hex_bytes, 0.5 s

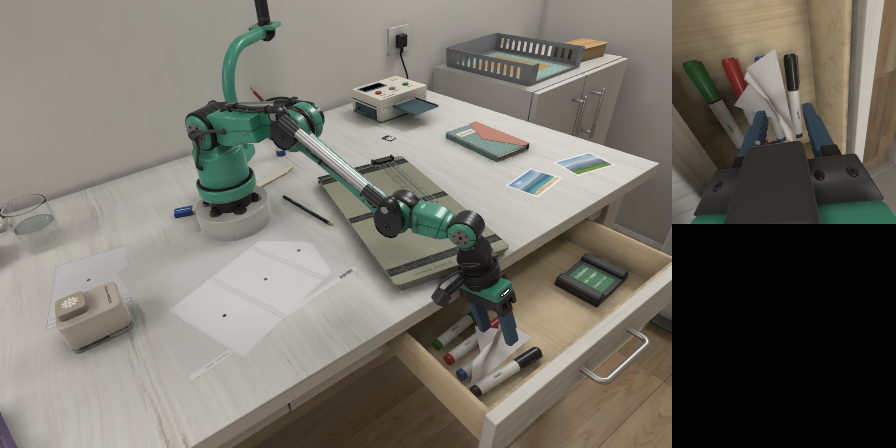R 196 524 436, 29 94 -19, 50 -31 -81, 40. Camera 1230, -5 58 82, 100 9 0

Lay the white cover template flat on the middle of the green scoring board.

8338746A380080080077F
